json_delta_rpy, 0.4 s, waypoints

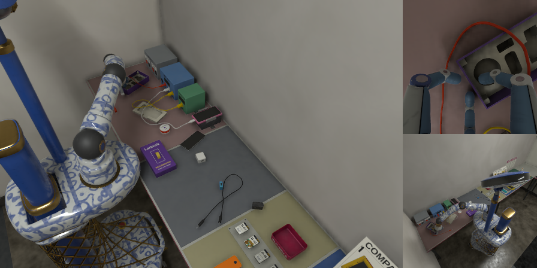R 364 610 16, 13 23 -96, 78 -63 -4, 36, tips 0 -26 133, 23 13 132, -23 13 133. Base. Camera 18 -869 1180, 35 59 -73, 86 -51 0

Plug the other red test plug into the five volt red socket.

{"arm": {"position": {"x": -8.9, "y": 0.7, "z": -0.2}, "rotation": {"roll": 0.4, "pitch": 0.6, "yaw": -2.2}, "thumb": {"thumb_x": 0.0, "thumb_y": -0.8, "thumb_z": -0.5}, "index": {"index_x": 0.5, "index_y": 0.2, "index_z": 0.1}, "middle": {"middle_x": 0.3, "middle_y": 0.7, "middle_z": -0.2}}}
